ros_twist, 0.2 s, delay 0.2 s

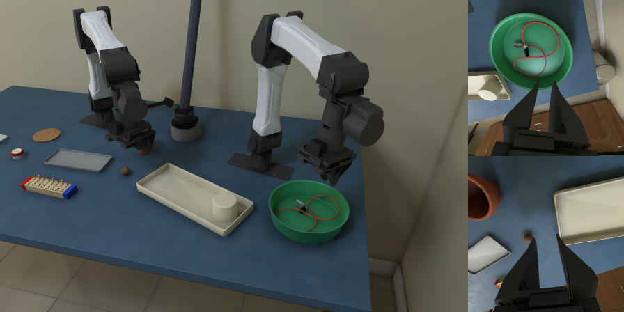R 240 23 90, 4 0 -100, 17 99 1, 35. L 218 531 139, 13 -8 -99, 45 89 -1, 22. Camera 917 628 654, -75 -36 -56, -44 90 0

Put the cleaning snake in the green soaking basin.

finished: true
